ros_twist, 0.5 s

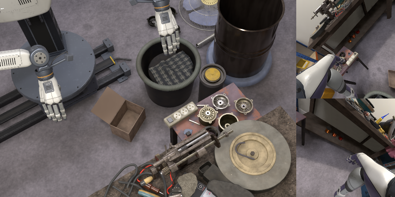R 516 74 685, 0 0 -100, 100 0 0, 96, tips 15 -12 123, 21 106 124, 4 106 125, -13 107 122, -28 104 102. L 377 525 739, 0 0 -100, -100 0 0, 96, tips 15 12 123, 21 -106 124, 4 -106 125, -13 -107 122, -28 -104 102. Base. Camera 1347 298 2072, -48 7 -87, 25 97 -6

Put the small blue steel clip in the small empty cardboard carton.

right_twist: {linear: {x: 0.000, y: 0.000, z: 0.000}, angular: {x: 0.00, y: 0.00, z: 0.00}}
right_gripper: {position: 0.096}
right_thumb: {thumb_x: 0.000, thumb_y: 0.000, thumb_z: 0.000}
right_index: {index_x: 0.000, index_y: 0.000, index_z: 0.000}
right_middle: {middle_x: 0.000, middle_y: 0.000, middle_z: 0.000}
right_ring: {ring_x: 0.000, ring_y: 0.000, ring_z: 0.000}
right_little: {little_x: 0.000, little_y: 0.000, little_z: 0.000}
left_twist: {linear: {x: 0.000, y: 0.000, z: 0.000}, angular: {x: 0.00, y: 0.00, z: 0.00}}
left_gripper: {position: 0.096}
left_thumb: {thumb_x: 0.000, thumb_y: 0.000, thumb_z: 0.000}
left_index: {index_x: 0.000, index_y: 0.000, index_z: 0.000}
left_middle: {middle_x: 0.000, middle_y: 0.000, middle_z: 0.000}
left_ring: {ring_x: 0.000, ring_y: 0.000, ring_z: 0.000}
left_little: {little_x: 0.000, little_y: 0.000, little_z: 0.000}
cmd_vel: {linear: {x: -0.027, y: 0.091}, angular: {z: -0.229}}
